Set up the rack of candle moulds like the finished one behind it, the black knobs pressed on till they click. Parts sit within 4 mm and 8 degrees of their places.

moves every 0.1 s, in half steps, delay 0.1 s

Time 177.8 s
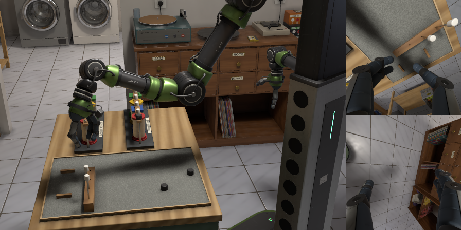C526 R621722768480586547466449579126t500425646i512574647m488574647e660660677 L432678571501600502448502414041t500529646i512471646m488471646e518648611

L516508415497486502500
L515514437498488501500
L510516459
L509514476
L505510490498498501500
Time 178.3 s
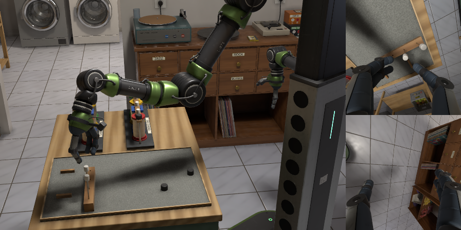C526 R621722768480586547466449579126t500425646i512574647m488574647e660660677 L435680553500600501458501409041t500529646i512471646m488471646e518646604

hold
hold
hold
hold
hold
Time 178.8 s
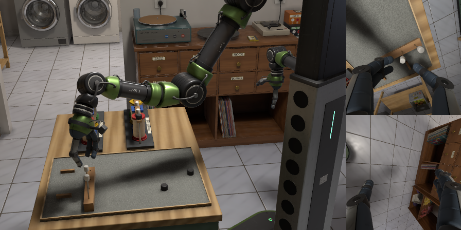C526 R621722768480586547466449579126t500425646i512574647m488574647e660660677 L435682551500600500459500409041t500529646i512471646m488471646e518646604

L500514500t500495500i500505500m500505500
L499532498
L500542500t500495500
L502540499t500495500i500505500m500505500
L503526501500500500500t500495500i500505500m500505500
L503516501t500495500
